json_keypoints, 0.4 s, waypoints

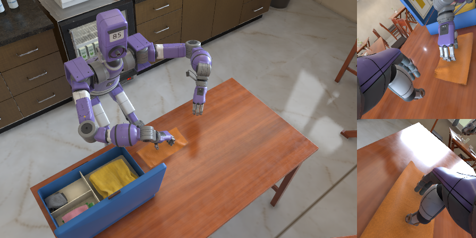R 558 18 23, 0 1 -100, 1 100 1, 58, tips 15 10 124, 21 83 125, 4 83 125, -13 84 122. L 565 233 174, 7 -7 -100, -70 71 -9, 30, tips 15 -25 124, 21 -69 125, 4 -70 125, -13 -70 121. Base. Camera 1401 -590 1486, -49 41 -77, 61 79 3
{"right": {"points": [558.4, 16.2, 142.6, 557.6, -21.3, 22.1, 558.8, 56.7, 23.1], "thumb": [15.0, 10.0, 124.2], "index": [20.8, 83.2, 124.9], "middle": [4.0, 82.9, 124.9], "ring": [-12.8, 83.9, 121.8]}, "left": {"points": [557.3, 241.2, 293.0, 548.1, 251.0, 171.2, 582.7, 215.8, 175.8], "thumb": [15.2, -24.7, 124.0], "index": [21.0, -69.1, 125.2], "middle": [4.1, -69.6, 125.1], "ring": [-12.6, -69.8, 121.3]}, "base": [0.0, 0.0, 0.000]}

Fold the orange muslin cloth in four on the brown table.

{"right": {"points": [558.7, 15.8, 134.4, 557.8, -21.6, 13.9, 559.1, 56.2, 14.9], "index": [20.8, 83.4, 124.9], "middle": [4.1, 83.0, 124.9], "ring": [-12.7, 84.1, 121.8]}, "left": {"points": [557.7, 241.1, 292.5, 548.1, 251.0, 170.7, 582.9, 215.6, 175.3], "thumb": [15.3, -24.5, 124.0], "index": [20.9, -69.1, 125.2], "middle": [4.1, -69.7, 125.1], "ring": [-12.6, -69.9, 121.3]}, "base": [0.1, -0.1, 0.000]}
